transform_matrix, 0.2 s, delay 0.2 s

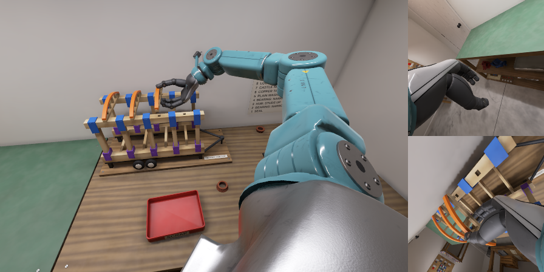R 523 -520 278, 76 65 0, 0 0 -100, 36, tips 15 20 124, 22 71 125, 4 71 126. L 469 380 242, 0 0 -100, -100 0 0, 50, tips 15 -14 124, 22 -80 125, 4 -79 126. Base. Head -60 39. Camera 92 -74 571, 38 -67 -63, -87 -50 0
right matrix: 0.652 -0.002 0.758 0.523 -0.758 0.001 0.652 -0.520 -0.002 -1.000 -0.001 0.278; gripper: 0.036; thumb: 0.015 0.020 0.124; index: 0.022 0.071 0.125; middle: 0.004 0.071 0.126
left matrix: 0.001 -1.000 -0.003 0.469 -1.000 -0.001 0.005 0.380 -0.005 0.003 -1.000 0.242; gripper: 0.050; thumb: 0.015 -0.014 0.124; index: 0.022 -0.080 0.125; middle: 0.004 -0.079 0.126
base: 0.000 0.000 0.000
head: -1.052 0.682

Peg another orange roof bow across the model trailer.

right matrix: 0.651 0.001 0.759 0.522 -0.759 -0.003 0.651 -0.520 0.003 -1.000 -0.001 0.274; gripper: 0.021; thumb: 0.017 0.042 0.119; index: 0.021 0.057 0.122; middle: 0.005 0.063 0.123
left matrix: 0.001 -1.000 -0.003 0.469 -1.000 -0.001 0.004 0.380 -0.004 0.003 -1.000 0.242; thumb: 0.015 -0.013 0.124; middle: 0.004 -0.080 0.125
base: 0.000 0.000 0.001
